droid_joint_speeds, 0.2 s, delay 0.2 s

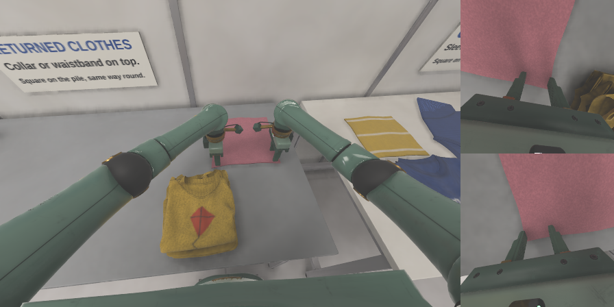R joints 55 22 -50 65 83 -111 -25, 556 -214 29, -1 0 -100, 100 0 -1, 44. L joints 64 -5 -64 42 80 -101 -17, 554 16 25, 0 0 -100, -100 0 0, 44. Torso joints 355. Base. Head -4 52. Camera 135 -5 585, 61 -4 -79, -7 -100 0

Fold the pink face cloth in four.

[0.00, -0.02, 0.00, -0.04, -0.02, 0.02, -0.03, 0.60, 0.01, -0.03, 0.00, -0.08, -0.01, 0.04, -0.05, 0.60, 0.000, 0.000, 0.000, 0.00, 0.00, 0.00]
